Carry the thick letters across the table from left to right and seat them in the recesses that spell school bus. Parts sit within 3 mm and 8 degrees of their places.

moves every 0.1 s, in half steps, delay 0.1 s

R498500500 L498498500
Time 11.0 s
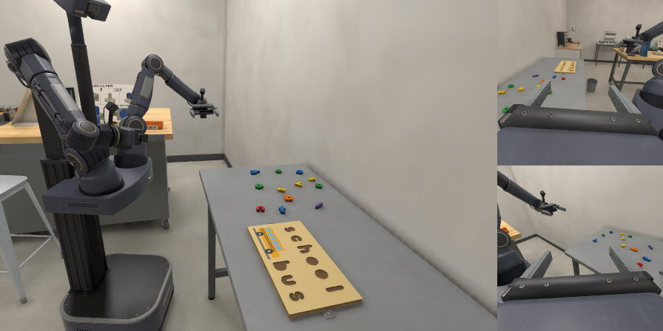C521 R421567487552517584585496448110e340508472 L452571600529511405404504471110e379516631

B502498499
B506493497
B511485494
B516478492
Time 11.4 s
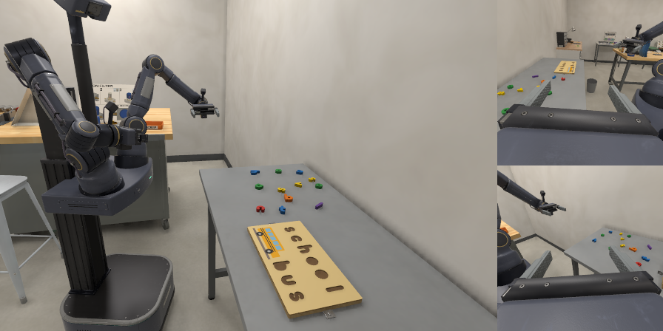C521 R423567483553518583585496447110e341509469 L455571596528511405404504472110e382516627

R501500494 B521471489
L501500496 B526465487
B530460485
B534454482
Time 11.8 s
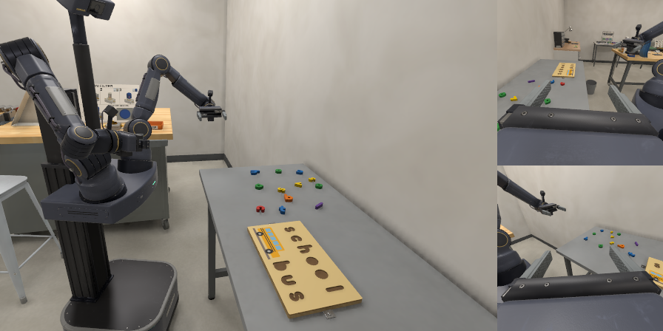C521 R430567468555518581583496444110e347508459 L465571580525511404403504475110e391516616

B537450480
B539447480
B540445480
B540445479
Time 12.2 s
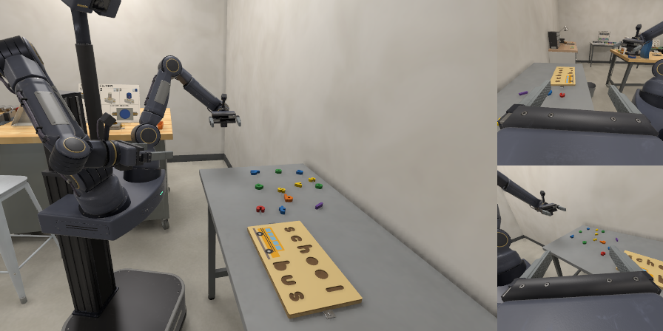C521 R442567441560518578580496440110e358509437 L484571550519511403402504481110e411516592

B541444478
B540445479
B538448480
R496498501 B536451481
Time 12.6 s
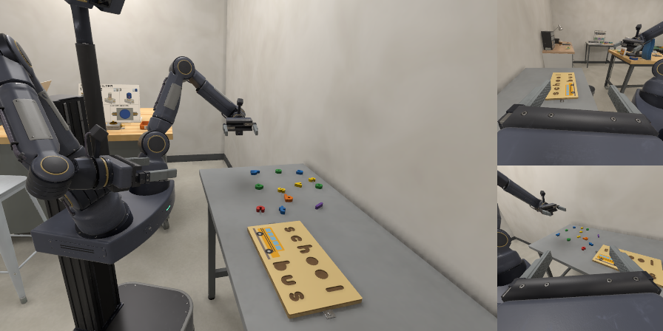C521 R452567410565518574576496435110e368509412 L501571517513511402401504487110e432516563

B534454482
B530461485
B525467487
B520473490
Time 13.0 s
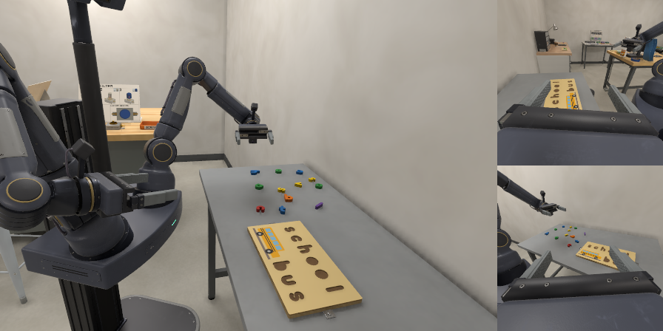C521 R460567385568517571572497431110e376509391 L514571490508512401400504492110e447516538

B516478492
B510486495
B505494497
hold
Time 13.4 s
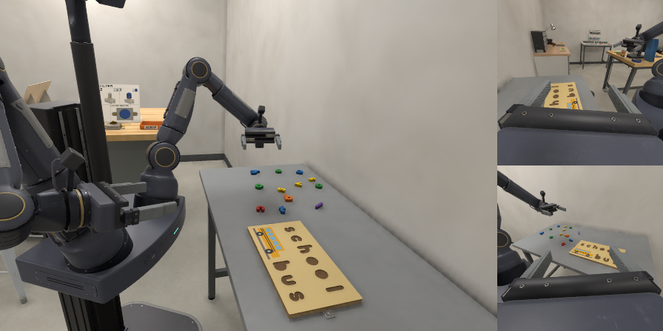C521 R462567375570517569571496429110e379509381 L518571478506511401400504494110e454516526

hold
hold
hold
hold
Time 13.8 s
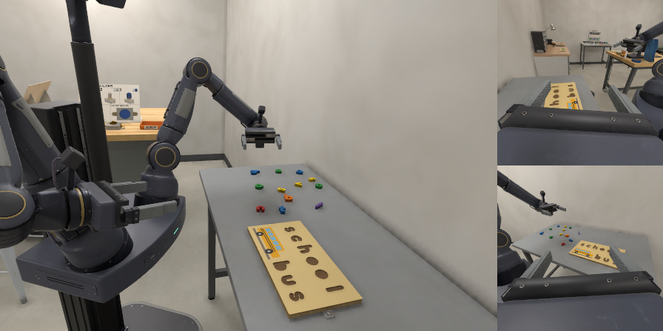C521 R462567376570518569571496429110e379509380 L518571479506511401400504494110e454516526

hold
L505502503504490499460
L511504506506480501460
L514506508509472502460
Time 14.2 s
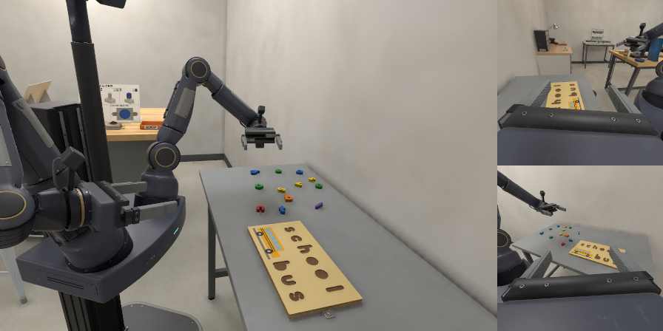C521 R462567376570518569571496429110e379509380 L519571479511513401401504490110e454515526

L516508509511468504500
L518508511513466504463
L519508513513466504500
L519510513513464506500
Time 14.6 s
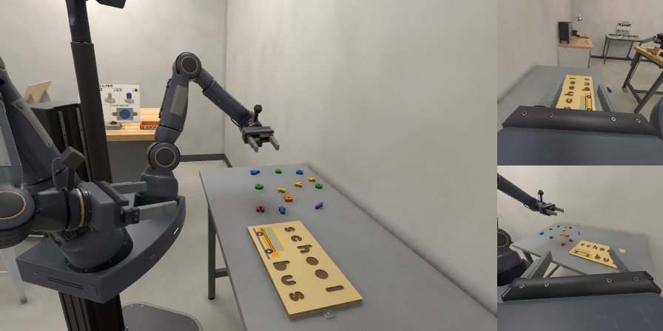C521 R462567376570518569571496429110e379509380 L523573481533521408406503467060e446512523

L519510515511464506500
L517508515511464506500
L519510515512464508500
L517510515510464508500
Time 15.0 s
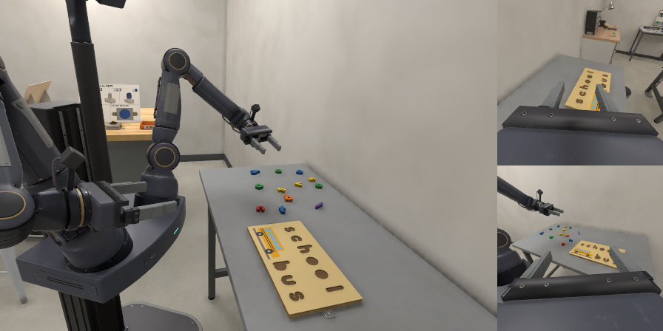C521 R462567376570518569571496429110e379509380 L528576484555531423418503443059e436509519

L517510517510464508500
L518510519510464508500
L516510519508464509500
L516512517506464511500
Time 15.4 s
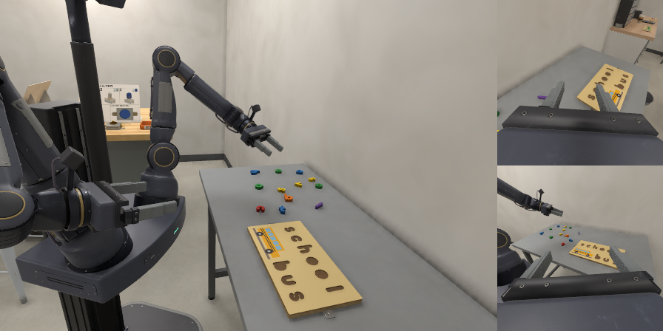C521 R462567376570518569571496429110e379509380 L532578489573541445439502421059e427508516

L514512518506466511500
L514512520506466511500
L514512522506464511500
L514514520505464513500
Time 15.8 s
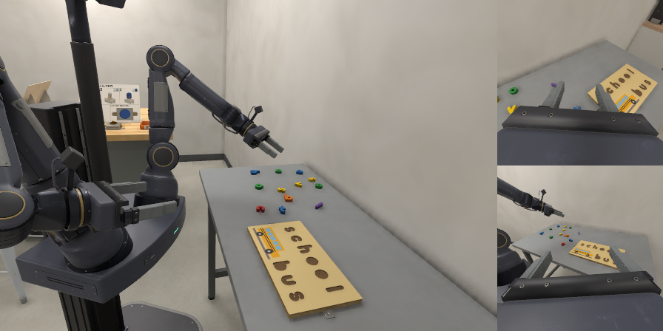C521 R462567375570518569571496429110e379509380 L536581493581549467462502408059e425508516

L512514520505464513500
L510514522504464511500
L510514522502464512500
L510516522500464512500
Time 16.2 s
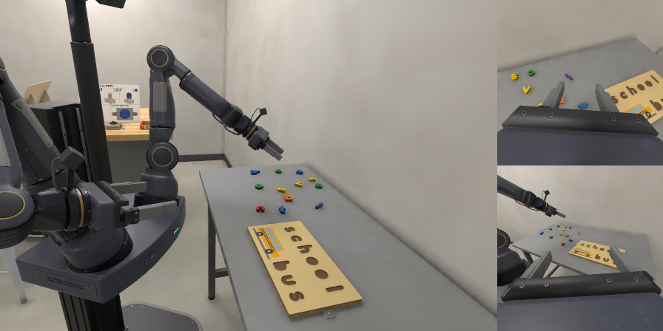C521 R462567375570517569571496429110e379509380 L539584497581557491487502401059e427508517

L508518523501464514500
L506516523500464512500
L504518522498464513500
L502520524498464513500
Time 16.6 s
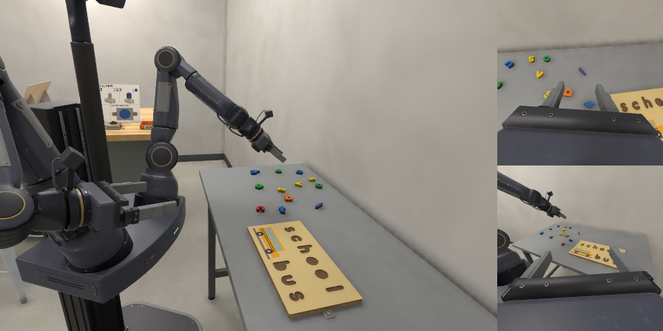C521 R462567375570518569571496429110e379509380 L540588502576564509511501401059e432508518

L502520524498464513500
L501522524496464511500
L500522522494464511500
L498524523494464511500
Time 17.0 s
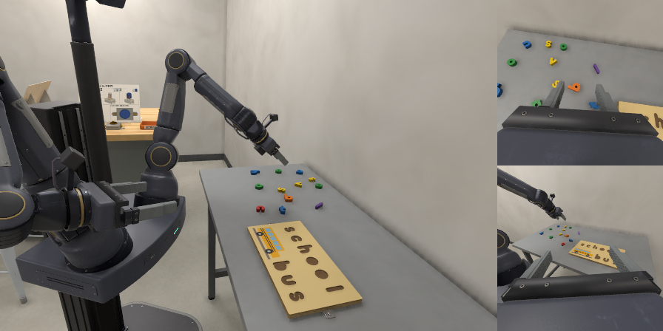C521 R462567375570518569571496429110e379509380 L541593507565571527537501407059e441510520

L498526523494464511500
L497526525494464511500
L496526523494464509500
L498528523492466510500
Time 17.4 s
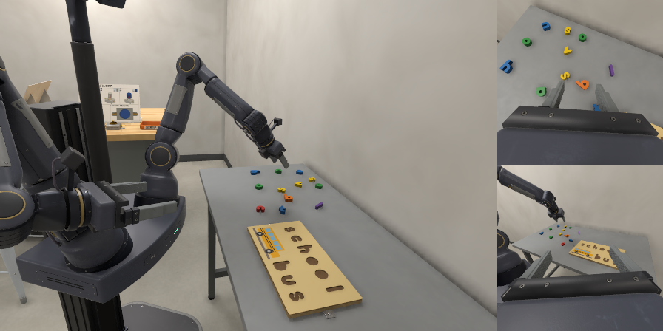C521 R462567375570518569571496429110e379509380 L540599512550578539561501421059e451512520

L499532525492464510500
L499534527491464508500
L501536524489466506500e542522508
L503540528489464506500
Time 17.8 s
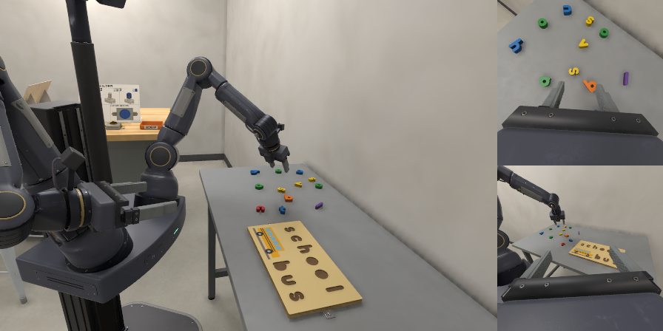C521 R462567375570518569571496429110e379508380 L541607518531584544582500442059e462517521

L506544529489464506500
L510552533491466506500
L515558536491468504500
L515558536492476501500
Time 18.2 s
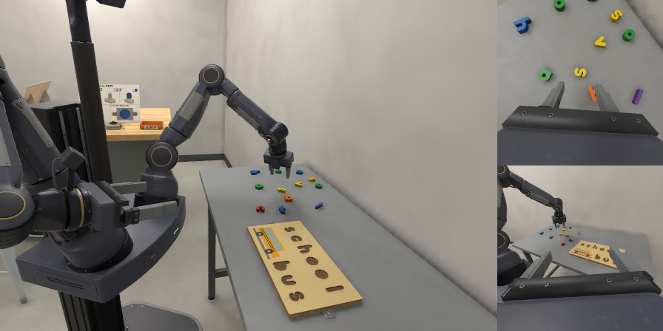C521 R462567375570518569571496429110e379508380 L543619525515589544594501466059e473524523

L513546528494486501500
L507526517
hold
hold
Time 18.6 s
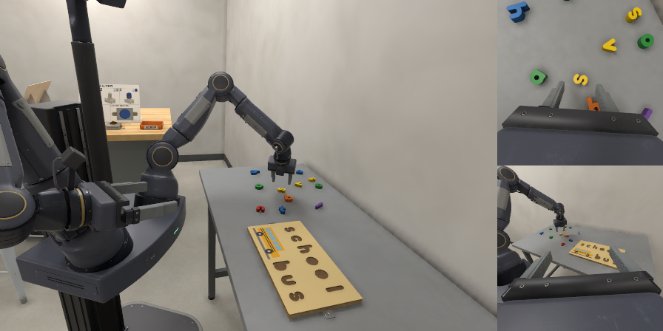C521 R462567376570518569571496429110e379508380 L545625529512590542596500472059e477528524

hold
hold
L498498498
L496496499
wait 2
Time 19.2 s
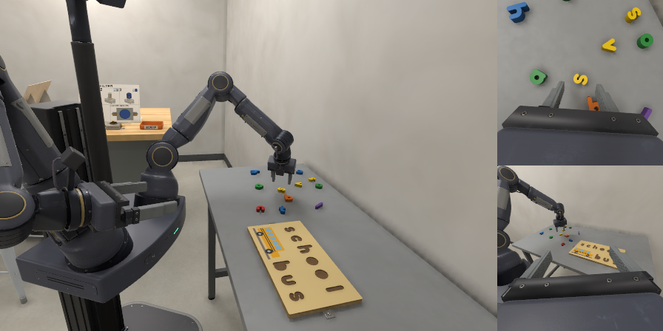C521 R462567376570518569571496429110e379508380 L545625528512590542596500472059e477527524

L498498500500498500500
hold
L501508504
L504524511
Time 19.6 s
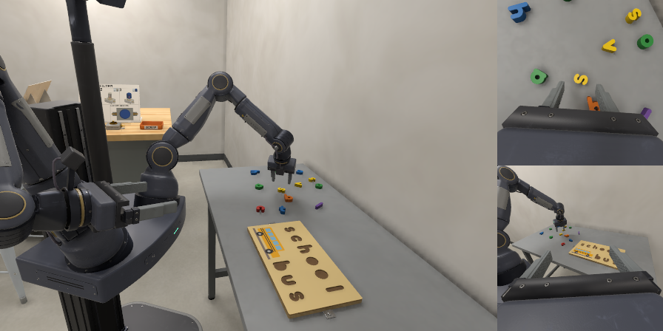C521 R462567376570518569571496429110e379508380 L545625528512590542596500473059e477527524

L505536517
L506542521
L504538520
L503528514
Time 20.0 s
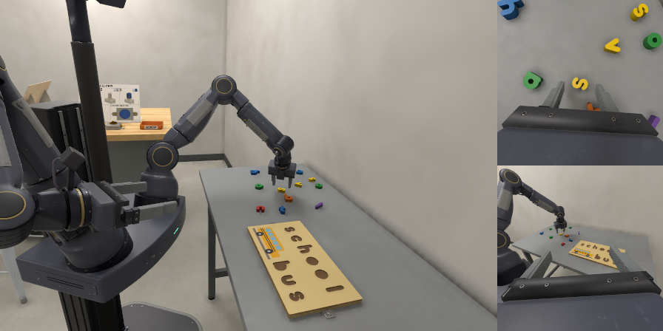C521 R462567376570518569571496429110e379508380 L547633532511590542596501473059e482532526

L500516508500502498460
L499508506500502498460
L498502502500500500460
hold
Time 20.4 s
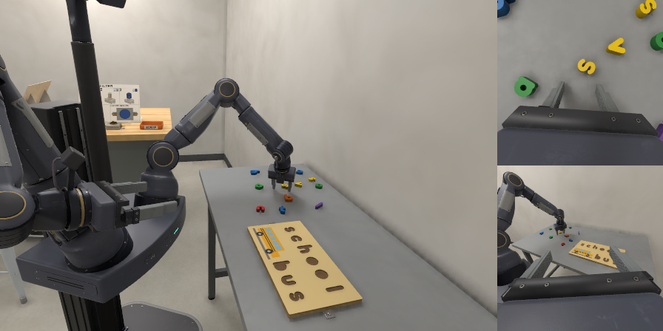C521 R462567376570518569571496429110e379508380 L547637534512590542596500472059e482533526

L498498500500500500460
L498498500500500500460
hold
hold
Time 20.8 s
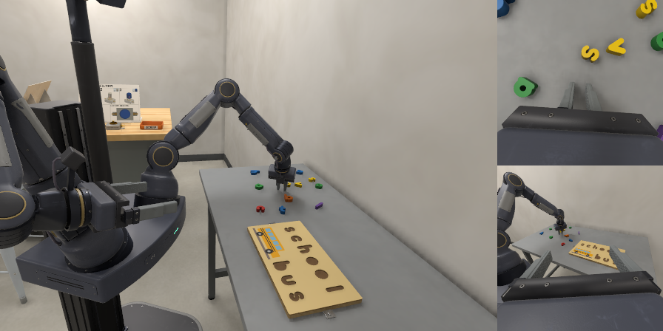C521 R462567376570518569571496429110e379508380 L547637534512590542596500472013e483533526

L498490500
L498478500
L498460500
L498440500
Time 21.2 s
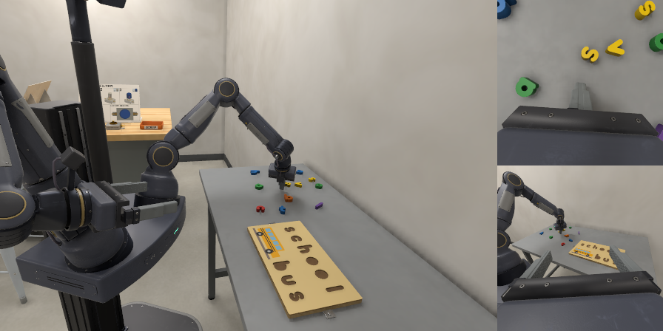C521 R462567376570518569571496429110e379508380 L547634534512590542596500472000e480531526

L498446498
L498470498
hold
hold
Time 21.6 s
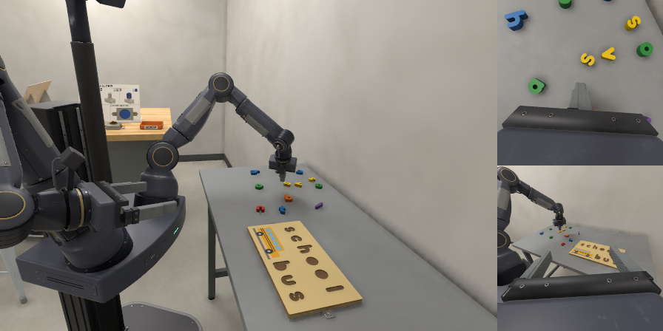C521 R462567375570518569571496429110e379508380 L547625534512590542596500472000e477528526

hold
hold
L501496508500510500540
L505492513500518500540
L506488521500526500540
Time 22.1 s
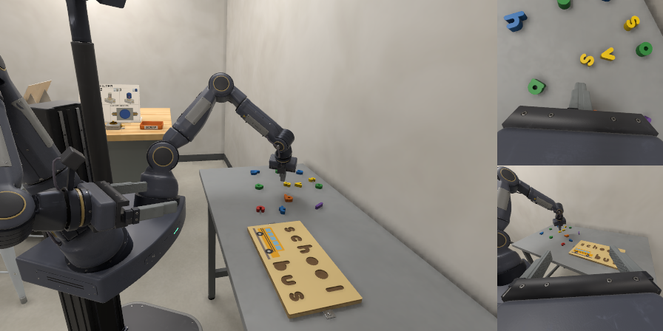C521 R462567375570518569571496429110e379508380 L548625535514590541595500468000e476528527

L509488525500532500540
L509492527500536498540
L509496527500536498540
L509500527500534500533
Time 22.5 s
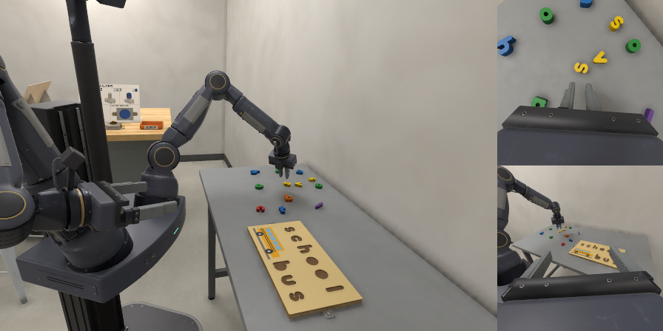C521 R462567376570518569571496429110e379508380 L550624540524590537584500446033e471527530

L509504525500532500500
L506506519500526500500
L503504514500520498500
L501500508500512498500
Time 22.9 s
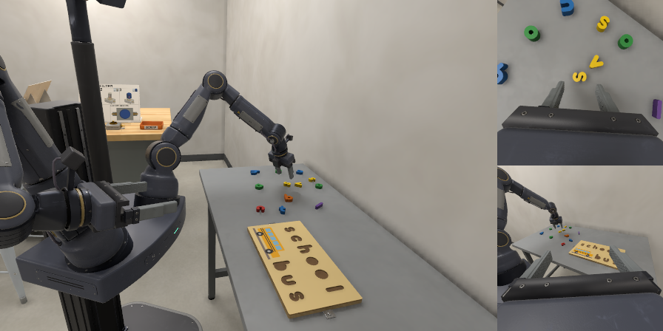C521 R462567376570518569571496429110e379508380 L552625545531590531570500429059e469527534

hold
hold
hold
L505516505500502500500
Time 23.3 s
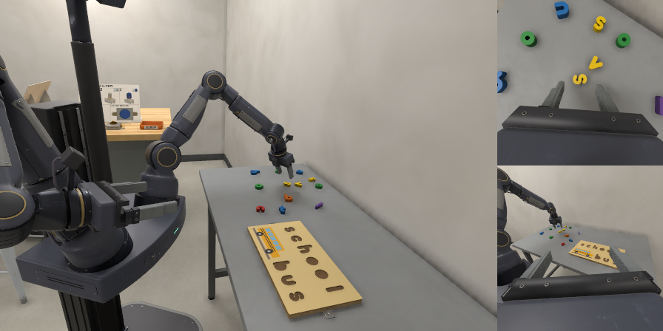C521 R462567376570518569571496429110e379508380 L552625546532590530568500426059e469527534

L510532510500506500500
L513542516500506500500
L515542515500504500500
L512534512500502500500
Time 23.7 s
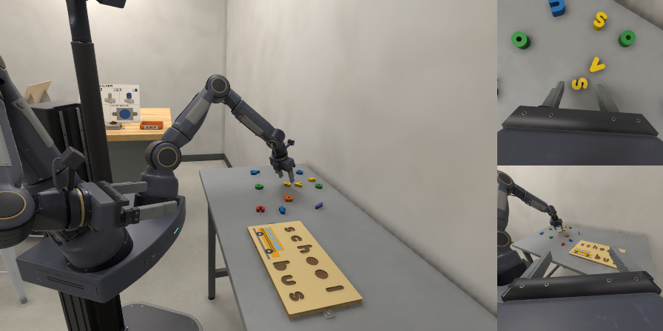C521 R462567376570518569571496429110e379508380 L555632549533590529565500424059e472531536

L507524507500500500460
L501512504500500500460
L498504502500500498460
hold
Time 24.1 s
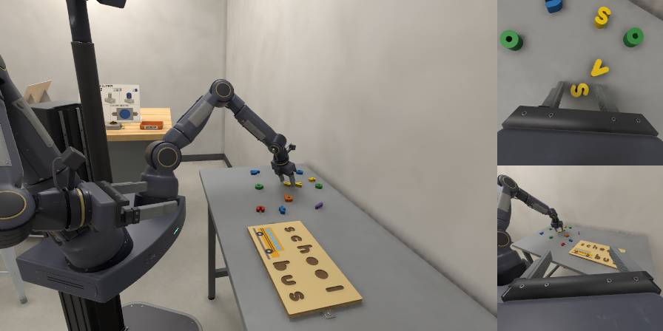C521 R462567376570518569571496429110e379508380 L556637550533590528565500424052e476535537

L500498498500500500460
L500496498500500500462
hold
hold
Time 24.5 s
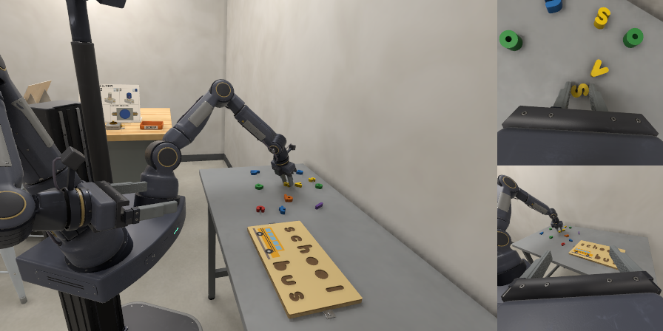C521 R462567376570518569571496429110e379508380 L557637550533590528565500424033e476535537

hold
L498486498
L498470498
L498448500
L498438500
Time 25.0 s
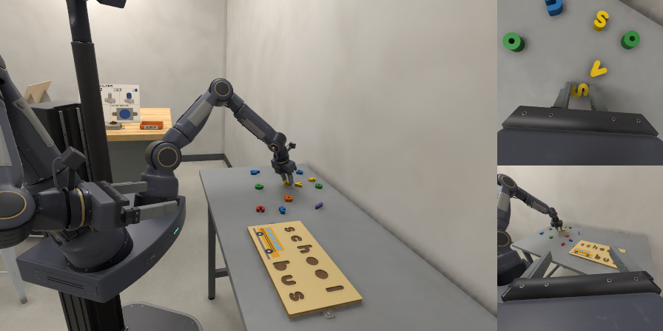C521 R462567376570518569571496429110e379508380 L557634550534590528565500424033e474534537

L498456498
hold
hold
hold
